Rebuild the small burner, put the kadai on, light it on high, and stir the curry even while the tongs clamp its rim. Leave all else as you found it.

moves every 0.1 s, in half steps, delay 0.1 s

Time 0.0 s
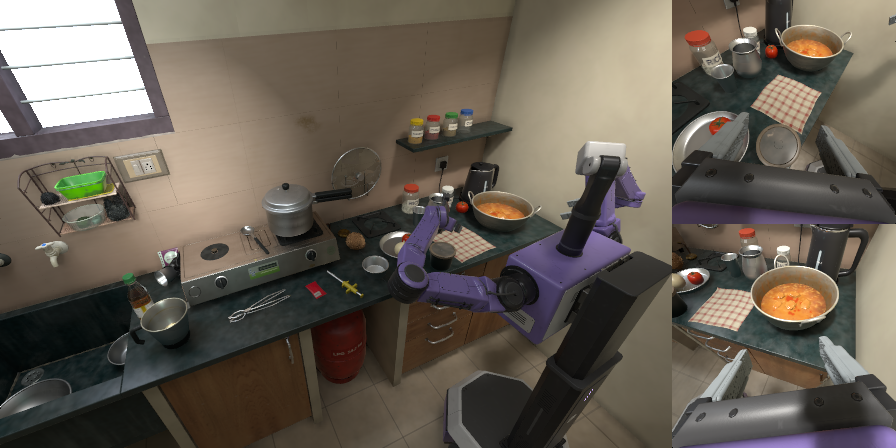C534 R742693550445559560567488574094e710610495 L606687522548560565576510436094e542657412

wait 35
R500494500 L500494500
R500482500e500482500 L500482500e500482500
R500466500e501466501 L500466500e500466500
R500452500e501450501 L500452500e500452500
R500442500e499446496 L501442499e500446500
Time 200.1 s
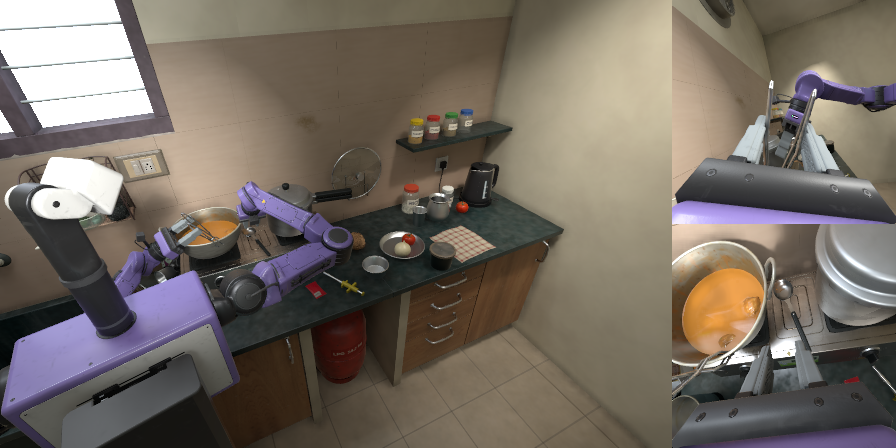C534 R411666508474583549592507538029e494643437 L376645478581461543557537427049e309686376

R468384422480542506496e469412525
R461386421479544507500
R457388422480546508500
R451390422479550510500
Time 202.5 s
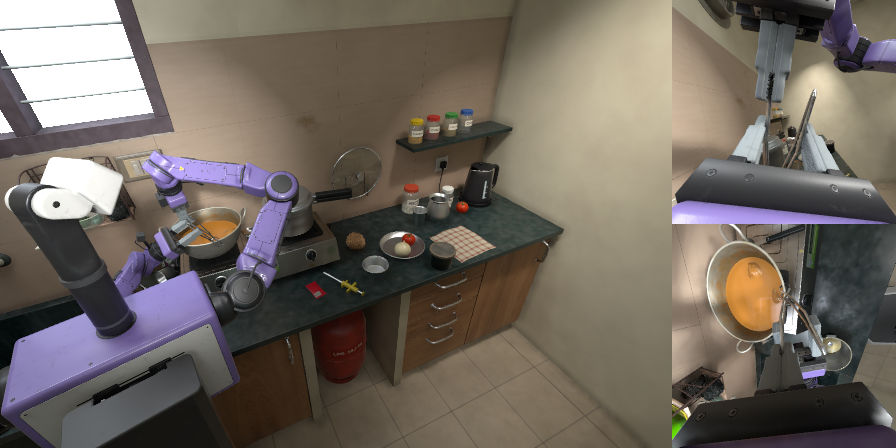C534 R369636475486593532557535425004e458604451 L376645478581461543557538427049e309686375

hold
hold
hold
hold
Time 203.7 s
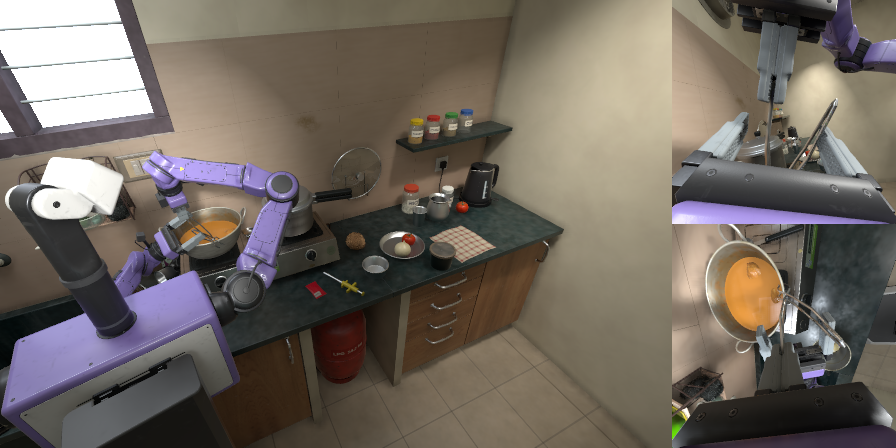C534 R369636475486594532557534425004e458604451 L376645478581461543557538427094e309686376

L500500497
L501502496
L504502493
L506504492
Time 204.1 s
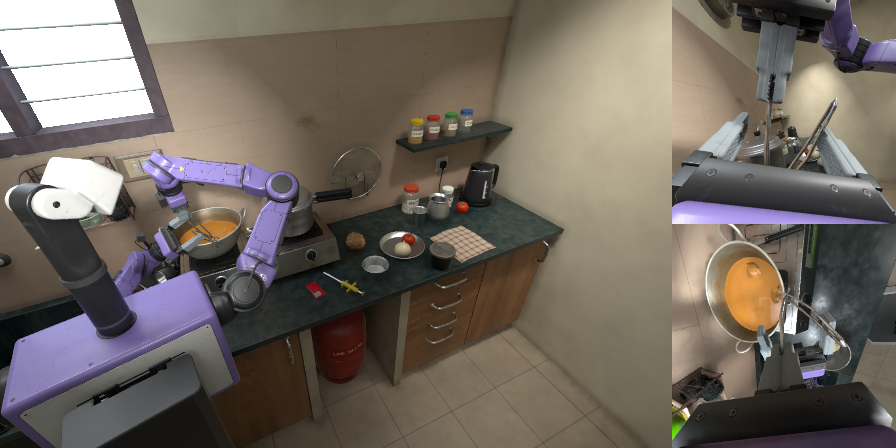C534 R369636475486594532557534425004e458604451 L376645477581461543557538427094e309686375

L507504490
L506504492
L504502493
R503500497 L503502494
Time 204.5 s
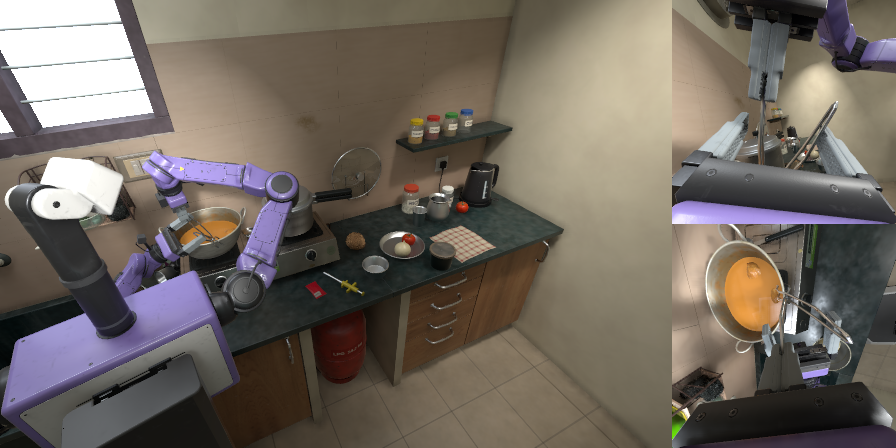C534 R369636475486594532557534425004e458604451 L377646476581461543557538427094e309687374

R503500494 L504502493
R507500490 L506500492
R510496487 L509494489
R510488485503500500500 L509486486
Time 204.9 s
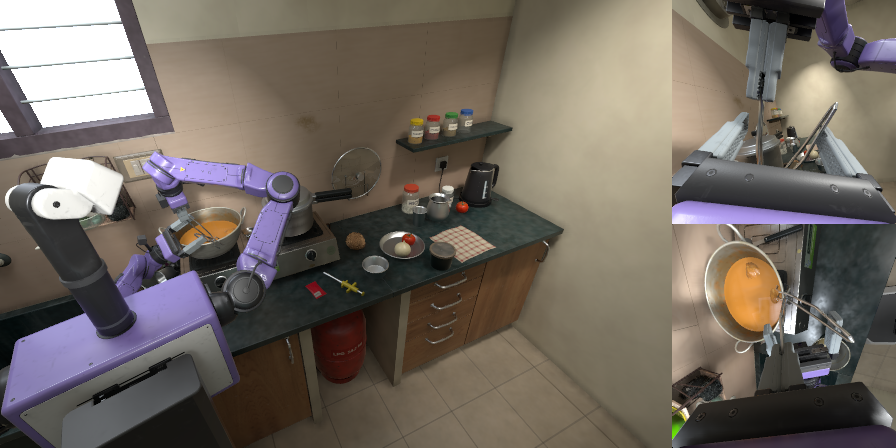C534 R370636474486594532557534425004e459604451 L378646475581461543557538427094e309688374

R511478483 L510476485
R511468483504500501500 L510466485e493494501
R511466483 L510462487e493490504
R513464485 L507462490e491488506
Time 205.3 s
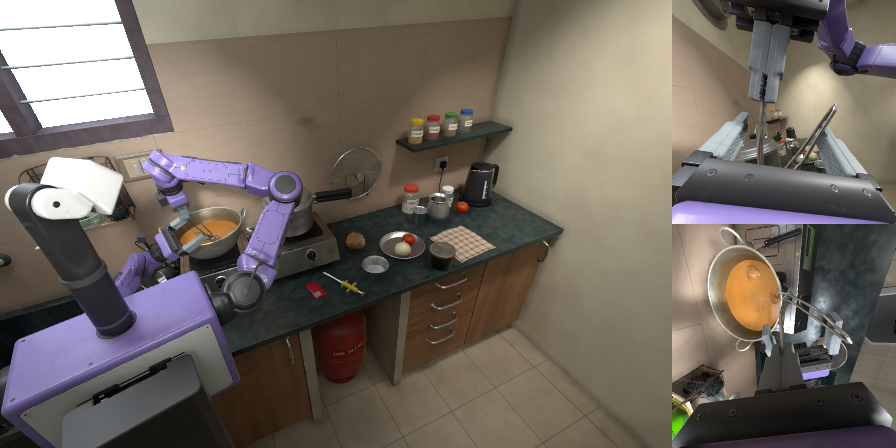C534 R371633471485593534556536426004e461603450 L380642473581461543557538427094e307687373

R511470486501498501500 L504468493e490486507
R509476489 L499474499e494488508
R504484493 L496482504
R501492496501500499500 L494488506
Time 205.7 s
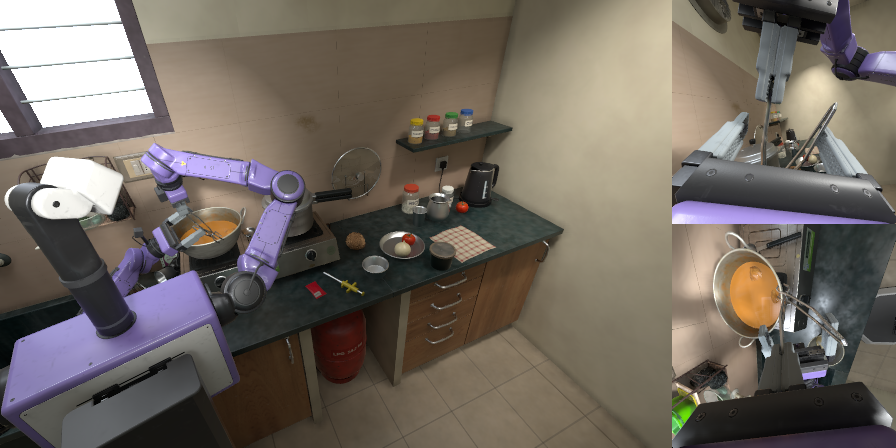C534 R373628469484592534557537427004e462602448 L381636472581461543557538427094e306685374

L494494506
L497498503
hold
hold
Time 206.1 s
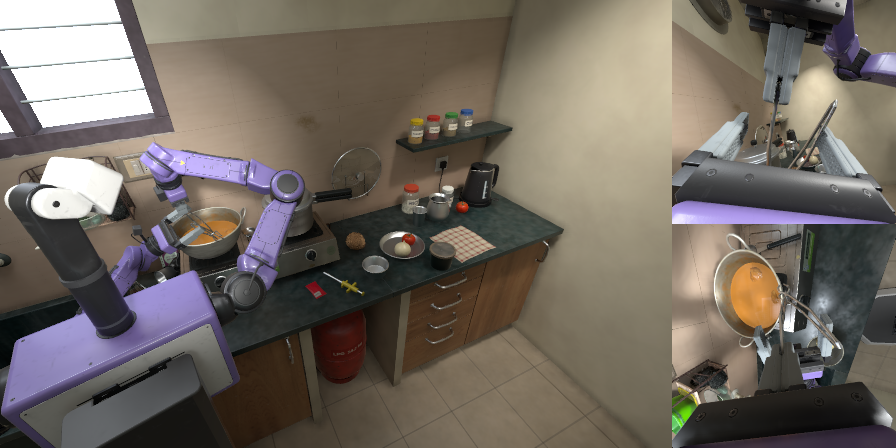C534 R373627469484592535557537427004e462601448 L380635473581461543557538427094e306684375

L500500500500500500460
L500500500500500500460
L500500500500500500460
L500500500500500500460
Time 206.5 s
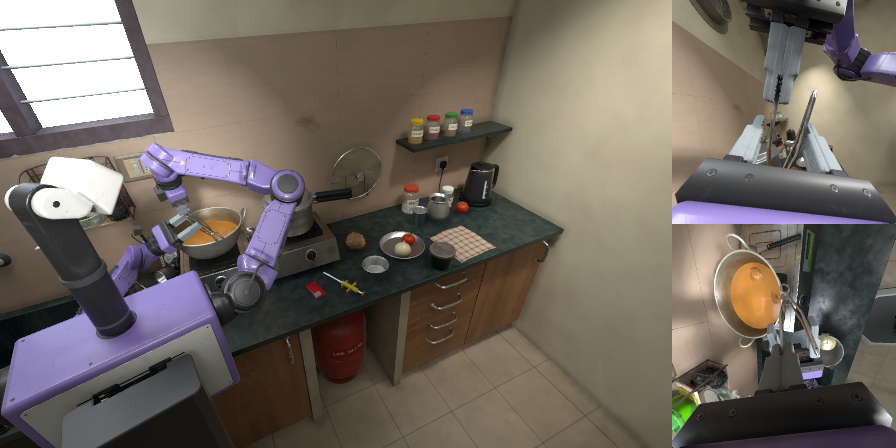C534 R373627469484592535557538427004e462601448 L380635473581461543557538427041e306684375

L499498499500500500490
L499498499500500500490
L500498500500500500490
hold
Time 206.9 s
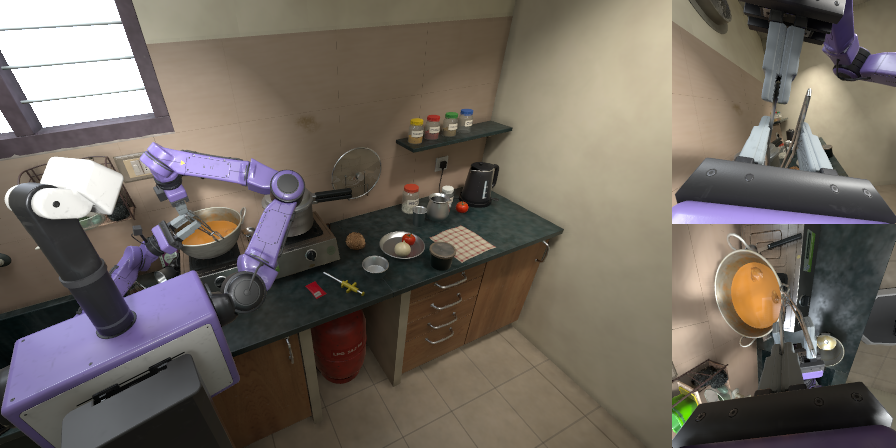C534 R373627469484592535557538427004e462601448 L380635472582461543557538427039e306684375

hold
hold
hold
hold
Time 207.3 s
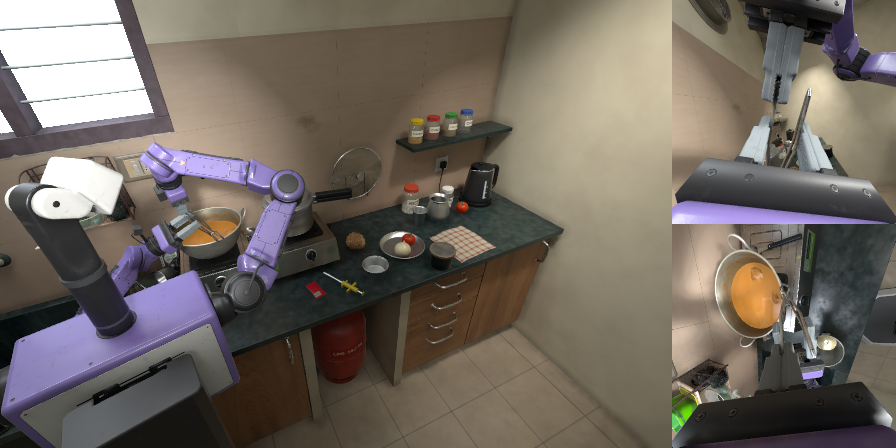C534 R373627469484592535557538427004e462601448 L380635473582461543557538427039e306684375

hold
hold
hold
hold
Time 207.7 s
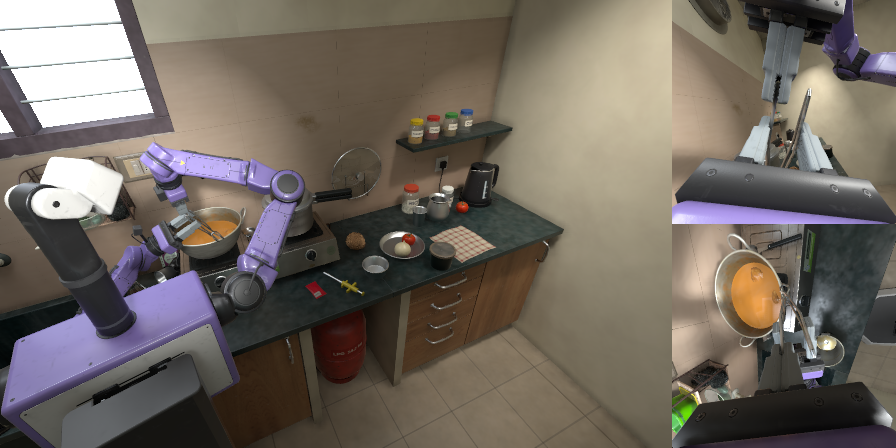C534 R373627469484592535557538427004e462601448 L380635473582461543557538427039e306684375

hold
hold
hold
L497500497
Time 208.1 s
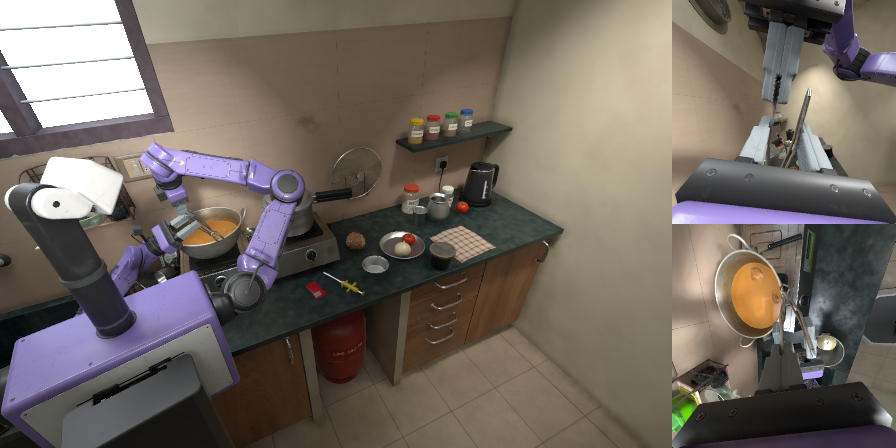C534 R373627469484592535557538427004e462601448 L380635473582461543557538427039e306684375

L493500484499498501500
L488500465497496506500
L475502432496492510500
L463504399494490514500
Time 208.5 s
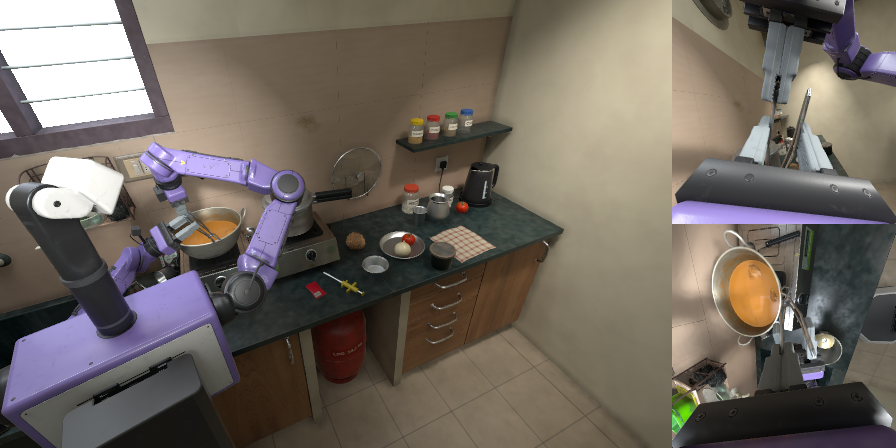C534 R373627468483593533557536426005e462602448 L379636471581464546557536427039e303683374

L457510377493486521500
L467516370490484530500
L482524388487484535500
L489528412481486535500
